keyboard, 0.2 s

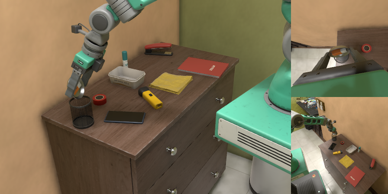R -244 540 993, -45 88 12, 36 6 93, 77. Camera 1396, -2 51 86, 100 4 0

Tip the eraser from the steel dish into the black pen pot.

> a4 f1 w2 i1 e1 j11 x10
